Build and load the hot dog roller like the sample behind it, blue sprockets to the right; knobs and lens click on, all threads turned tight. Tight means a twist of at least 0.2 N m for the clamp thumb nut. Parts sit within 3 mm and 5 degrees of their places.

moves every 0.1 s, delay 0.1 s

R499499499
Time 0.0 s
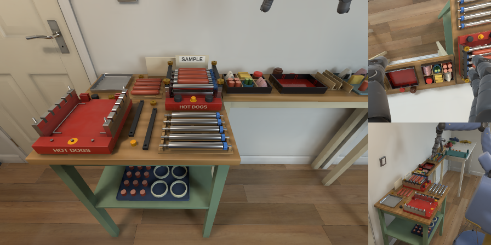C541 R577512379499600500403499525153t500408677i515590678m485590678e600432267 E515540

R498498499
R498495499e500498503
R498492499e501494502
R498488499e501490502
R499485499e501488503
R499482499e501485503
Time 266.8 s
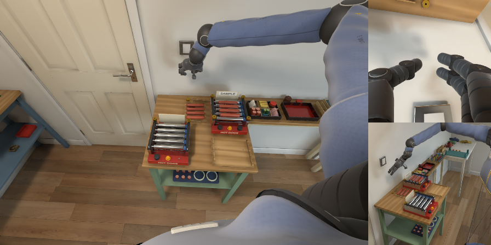C552 R509652470487579561401491491027t500474676i515524678m485524678e614548376 E481551

R499527502485488495500e479506510
R499529503485489495500e473508513
R499532504486489494500e468511513
R499534506487489493500e459511515
R500538505487489492500e451515517
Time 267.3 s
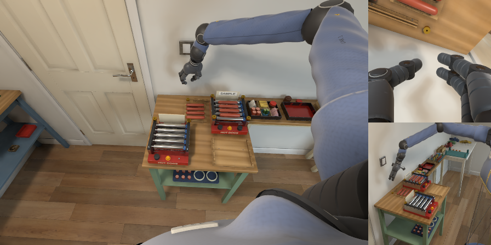C552 R508669472484593534404494472027t500474676i515524678m485524678e603551381 E481551

R498541507488489492500e444518516
R499545508489490492500
R499543507492493493500
R500536506495496495500
R500526503498498497500
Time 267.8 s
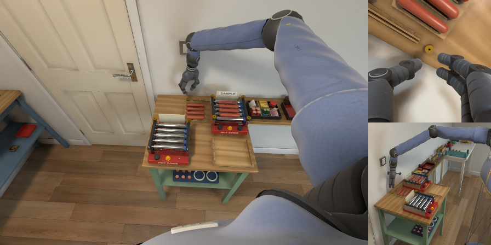C552 R509690475492599513410498456027t500474676i515524678m485524678e577560387 E481551

R500516501500499499500
R500507500
hold
hold
hold
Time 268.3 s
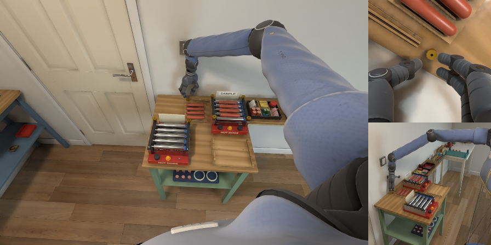C552 R509701477495599509412500453027t500474676i515524678m485524678e570566388 E481551

hold
R499503497
R499508497
R499511496500500499500
R499510497
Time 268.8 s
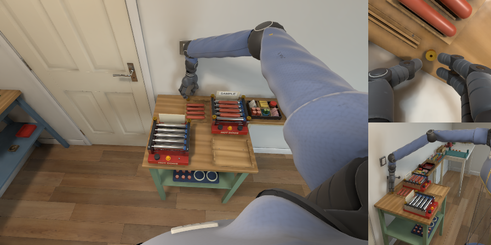C552 R509703477495599509412500453027t500474676i515524678m485524678e570567388 E481551

R499508497
R500507498500500500500
R500507498
R500507498
R499507498
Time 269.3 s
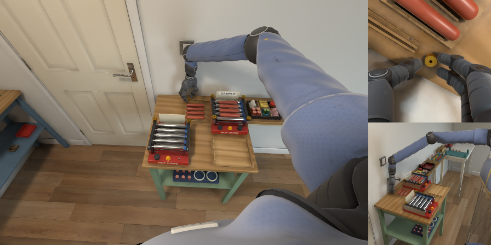C552 R509709476496599509412500453027t500474676i515524678m485524678e567571388 E481551

R499506499
R500502499
hold
hold
hold
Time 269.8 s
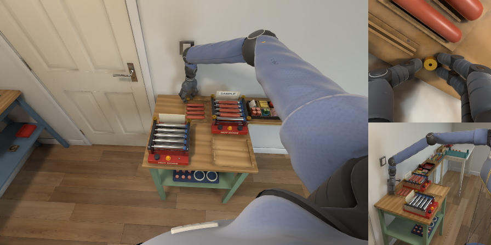C552 R509711476495600509412500453027t500474676i515524678m485524678e566573388 E481551

Rt500504500i500496500m500496500
hold
Rt500504500i500495500m500496500
Rt500504500i500495500m500495500
Rt500504500
Rt500504500i500496500m500496500
Rt500499500i500495500m500495500
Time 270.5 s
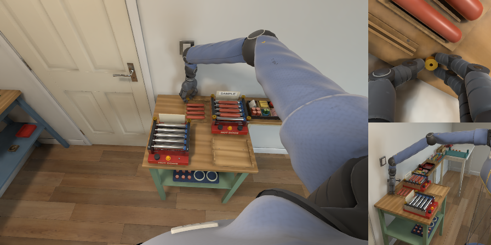C552 R509711476495600509412500453017t500480676i515520678m485518678e566573388 E481551

Rt500502499i500498499m500498499
Rt500507497i500495498m500496498
Rt500513495i500493497m500494497
R500493498m500493497
R499483498500499500500e499491500
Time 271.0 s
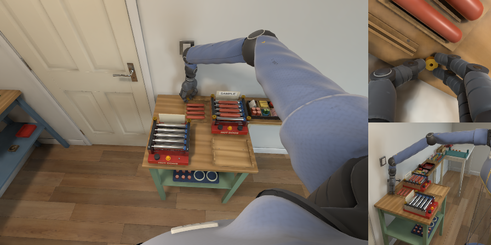C552 R509711476495600509412500453013t500482676i515518677m485517678e566573388 E481551

R497471493500494500500i500492497m500492497e504480502
R492463483500485500500
R488461472500475500500
R484462464500466500500
R481466458499461500500
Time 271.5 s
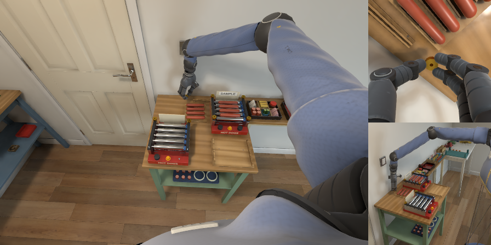C552 R506698470494599508423500436013t500482676i515518677m485516677e574561388 E481551

R480471456499458500500
R478474454499456500500e500468500
R478477452499454500500e495471499
R477478451498454500500e496482500
R477482450498453500500e494491500
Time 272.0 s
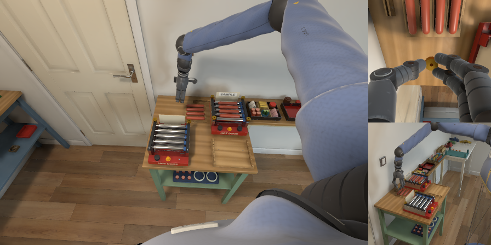C552 R494683445490599501497501400013t500482676i515518677m485516677e579542387 E481551

R476479452499453500500e489480500
R477484450499453499500e485486501
R476483451499453500500e485490501
R475485450498453500500e479490502
R476487449498452500500e472482501
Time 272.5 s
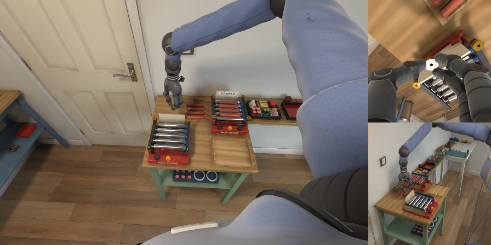C552 R482673419493600493574501433013t500482676i515518677m485516677e575533387 E481551

R475488449499452500500e467480501
R475490448499452500500e472496502
R475491448499451499500e470497502
R477494449499452499500e464491500
R476495449499452500500e456483497
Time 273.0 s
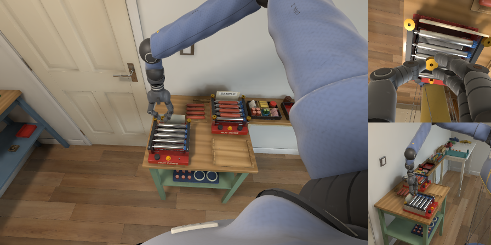C552 R470669393502599490599500515013t500482676i515518677m485516677e561526388 E481551

R475498448499452500500
R475502448499452500500
R479508454499457500500
R483514462499465500500
R488516473499476500500
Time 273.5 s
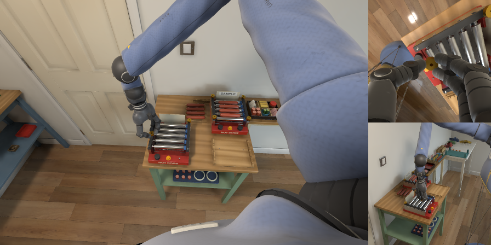C552 R458671368509599494554500584013t500482676i515518677m485516677e537519386 E481551

R493516485500487500500
R497511494500494500500
hold
R500500498
hold
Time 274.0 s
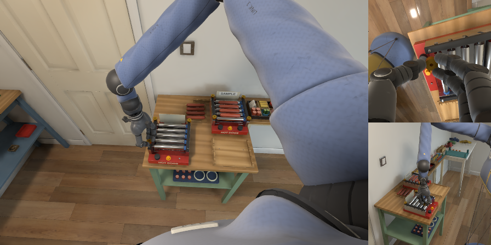C552 R456677362510599496538500593013t500482676i515518677m485516677e527522385 E481551

hold
hold
hold
R499499500
hold
hold
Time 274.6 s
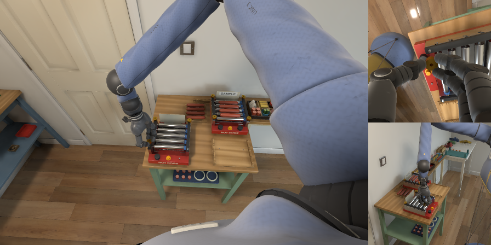C552 R456678362510599496538500593013t500482676i515518677m485516677e528522385 E481551

hold
R497505498
R495511498e494508501
R494514498
R495511498
R497509498
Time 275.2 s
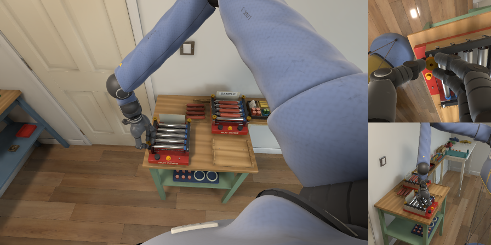C552 R454683362510599496538500593013t500482676i515518677m485516677e525525385 E481551

R499506498
R500504498
R500504498
R499504499
R499504499
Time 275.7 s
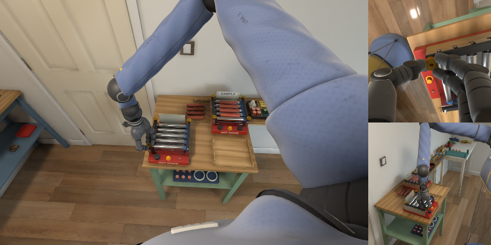C552 R454686362510599496538500593013t500482676i515518677m485516677e523528386 E481551

hold
hold
hold
R499499499500509501500
R499499499500519501500
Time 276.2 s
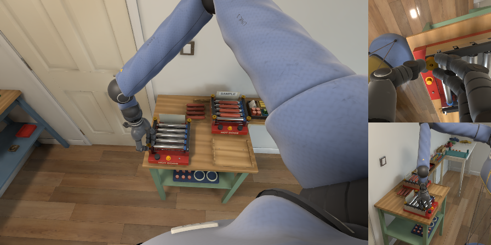C552 R454687362510599496539500592013t500482676i515518677m485516677e523529386 E481551

R499499500500534501500
R499499500500546500500
R499499501500552500500e529523507
R499499501501554500500
R500499501501553500500
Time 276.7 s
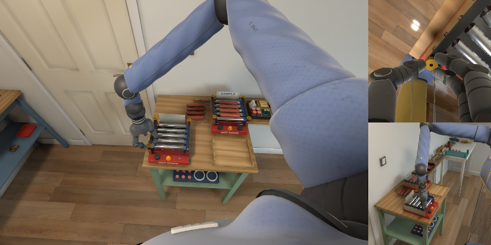C552 R453687362504599490591500541013t500482676i515518677m485516677e534538389 E481551

R500499501500552500500e529521504
R500499500500552500500
R501499500500552500500
R501499500501551501500
R501499500501550501500e521519500
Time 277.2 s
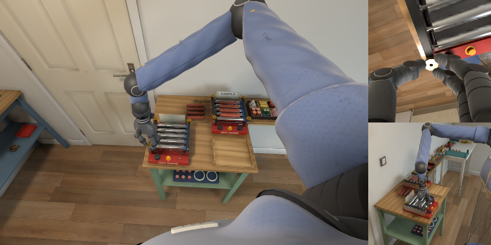C552 R453687363495599491586500449013t500482676i515518677m485516677e549549390 E481551

R501499499500550500500
R501499499500548500500
R501499499500547500500e510515499
R502499499501547500500
R501499498501546500500
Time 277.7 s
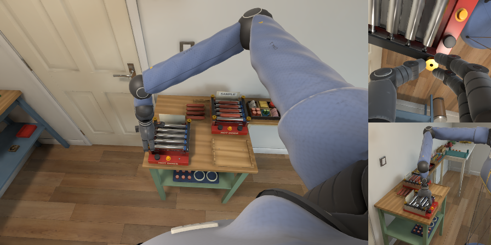C552 R454687363489599498514500401013t500482676i515518677m485517677e557558390 E481551

R501499498500546500500e500511499
R501499498500546500500
R501499497500545500500
R500499497500546500500e492510499
R500499497501546500500
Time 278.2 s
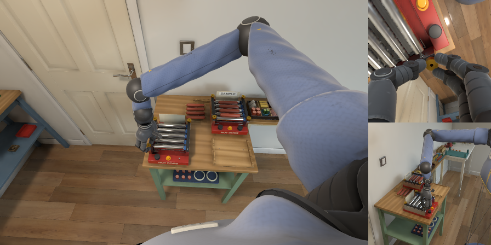C552 R455687363491599506436499424013t500482676i515518677m485517677e557564390 E481551

R500499497501545500500
R499499497500545500500e488508499
R499499497500546500500
R499499497500546499500
R498499497500544499500e484498500
